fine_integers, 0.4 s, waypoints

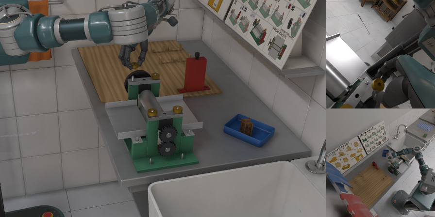R 434 -132 1068, -1 1 -100, -98 -19 1, 22, tips 14 28 124, 24 65 125, 6 64 125, -10 43 56, -22 42 51. Base. Camera -19 -1477 1739, 33 79 -51, 93 -36 6
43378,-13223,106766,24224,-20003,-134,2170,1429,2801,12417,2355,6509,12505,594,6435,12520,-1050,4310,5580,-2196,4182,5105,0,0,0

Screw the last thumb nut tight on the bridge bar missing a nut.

42917,-13962,106800,26997,-15994,-68,661,1486,4335,12004,2248,5839,12320,575,5564,12230,-1070,4342,5550,-2153,4178,5104,11,-1,-1
